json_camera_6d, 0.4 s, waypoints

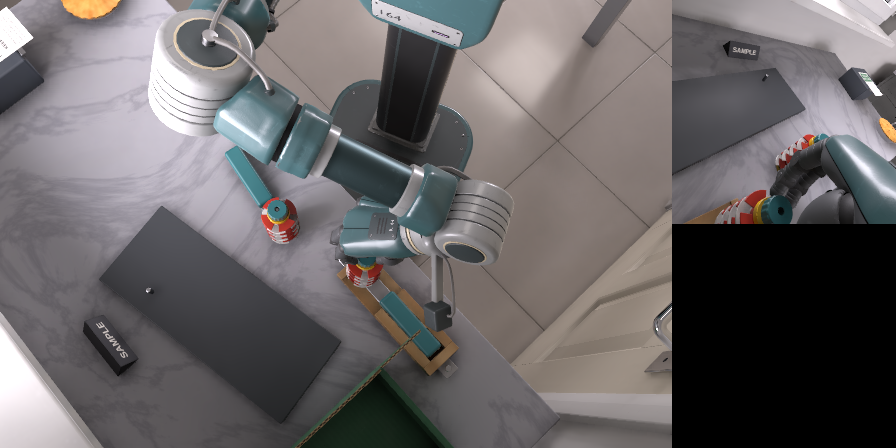R 43 43 860, 1 25 97, -98 -19 6, 20, tips 15 29 124, 23 64 125, 6 64 125, -10 42 56, -22 41 51. Camera 981, -1 -25 -97
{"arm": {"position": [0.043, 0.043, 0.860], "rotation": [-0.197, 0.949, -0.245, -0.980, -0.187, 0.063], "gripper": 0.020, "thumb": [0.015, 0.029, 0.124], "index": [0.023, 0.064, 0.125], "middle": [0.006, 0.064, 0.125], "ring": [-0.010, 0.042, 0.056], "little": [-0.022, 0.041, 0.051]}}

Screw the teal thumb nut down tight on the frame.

{"arm": {"position": [0.043, 0.042, 0.859], "rotation": [-0.155, 0.957, -0.245, -0.988, -0.146, 0.052], "gripper": 0.020, "thumb": [0.015, 0.029, 0.124], "index": [0.024, 0.065, 0.124], "middle": [0.005, 0.065, 0.125], "ring": [-0.011, 0.043, 0.055], "little": [-0.022, 0.041, 0.051]}}
